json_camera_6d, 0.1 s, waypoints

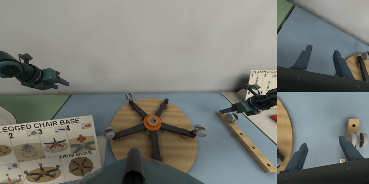R 515 105 531, -12 42 90, 96 -18 21, 72. L -396 -35 471, -2 22 98, 96 -26 7, 48. Base. Camera 582, 0 -77 -64
{"right": {"position": [0.515, 0.105, 0.531], "rotation": [-0.246, -0.890, 0.384, 0.962, -0.177, 0.206], "gripper": 0.072}, "left": {"position": [-0.396, -0.035, 0.471], "rotation": [-0.267, -0.941, 0.206, 0.963, -0.257, 0.074], "gripper": 0.048}, "base": [0.000, 0.000, 0.000]}

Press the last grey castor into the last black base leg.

{"right": {"position": [0.544, 0.103, 0.535], "rotation": [-0.184, -0.896, 0.404, 0.980, -0.135, 0.148], "gripper": 0.072}, "left": {"position": [-0.396, -0.034, 0.471], "rotation": [-0.267, -0.940, 0.214, 0.964, -0.256, 0.076], "gripper": 0.048}, "base": [0.000, 0.000, 0.000]}
